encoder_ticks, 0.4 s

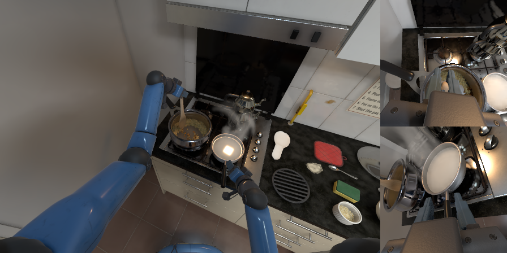R joints -1 -25 125 6 -45 37, 463 -197 200, 82 8 -57, -32 -76 -56, 42. L joints -8 46 69 22 -76 -29, 784 33 365, 53 -45 -72, -64 -77 0, 14. Torso joints 839. Base. Head 0 50. Camera 108 0 911, 64 0 -77, 0 -100 0
2042,1766,3470,2112,1531,2465,42,1956,2570,2832,2299,1180,1713,14,839,0,0,2048,2049,2617

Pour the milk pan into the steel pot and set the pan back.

2043,1766,3470,2113,1532,2464,42,1955,2481,3002,2293,1105,1744,0,839,0,0,2048,2051,2616
